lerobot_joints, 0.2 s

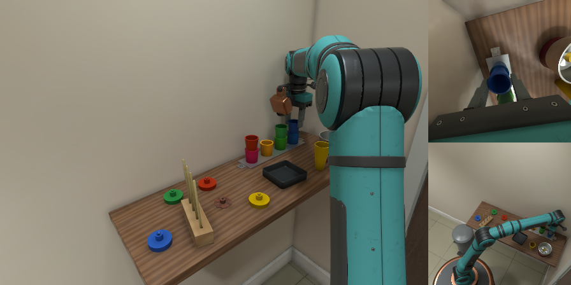R joints 49 22 77 0 81 -134, 596 -613 91, 0 0 -100, -100 9 0, 47. Base. Camera 93 217 458, 69 -58 -42, -66 -75 -6
{"j1.pos": 48.9, "j2.pos": 21.6, "j3.pos": 76.9, "j4.pos": 0.1, "j5.pos": 81.1, "j6.pos": -133.9, "grip.pos": 42, "forward.pos": 0.0, "left.pos": 0.0, "turn_left.pos": 0.0}

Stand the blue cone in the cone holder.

{"j1.pos": 48.9, "j2.pos": 21.6, "j3.pos": 76.9, "j4.pos": 0.1, "j5.pos": 81.3, "j6.pos": -133.9, "grip.pos": 54, "forward.pos": 0.2, "left.pos": -0.1, "turn_left.pos": 0.0}
